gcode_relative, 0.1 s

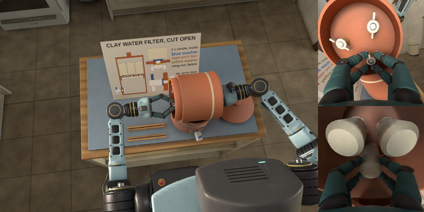R 415 -77 1031, -3 97 -24, 100 0 -10, 35, tips 18 -26 130, 19 25 131, -19 24 130, -19 -24 130. L 414 51 1034, 1 -100 -3, -94 1 -34, 11, tips 19 14 131, 19 -13 132, -19 -14 131, -19 13 131. Base. Camera 110 136 1941, 32 -4 -95, -13 -99 0

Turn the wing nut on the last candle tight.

T1 G91 G1 X0.0 Y0.0 Z0.0 A0.0 B0.0 C0.0 S20.2
T2 G91 G1 X0.0 Y0.0 Z0.0 A0.2 B-12.5 C-0.1 S9.3
